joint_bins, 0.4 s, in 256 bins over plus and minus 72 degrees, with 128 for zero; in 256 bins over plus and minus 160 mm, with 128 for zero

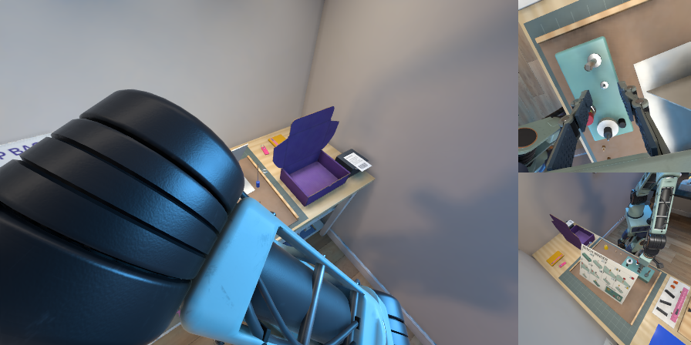R joints -94 35 -14 97 12 48 120, 82 515 957, -1 1 -100, 71 70 0, 48. Torso joints 392. Base. Camera -6 158 1525, 63 19 -75, 29 -96 0

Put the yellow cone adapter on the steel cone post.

145 115 132 146 122 123 88 89 128 128 128 128
